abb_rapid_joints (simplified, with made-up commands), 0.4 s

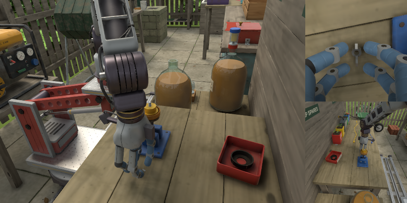R joints 58 40 92 0 48 -139, 633 -519 37, 0 0 -100, 16 99 0, 21, tips 18 -18 147, 18 19 147, -18 18 147, -18 -18 147. Torso joints 327. Base. Camera 804 -867 452, -28 81 -52, 95 30 -5
MoveAbsJ [58.0,39.9,91.6,0.2,48.3,-138.7], v10, fine, tool0;
g_MoveTo 21.0;
Set_thumb [18.0,-18.2,146.7];
Set_index [18.4,18.8,146.5];
Set_middle [-18.4,18.4,146.9];
Set_ring [-18.4,-18.0,147.1];
Set_torso [326.9];
Set_base [0.0,0.0,0.0];

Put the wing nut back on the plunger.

MoveAbsJ [58.0,40.8,91.9,0.2,46.9,-138.6], v40, fine, tool0;
g_MoveTo 9.2;
Set_thumb [18.0,-14.7,146.6];
Set_index [18.4,14.6,146.4];
Set_middle [-18.4,15.1,146.8];
Set_ring [-18.4,-14.6,147.0];
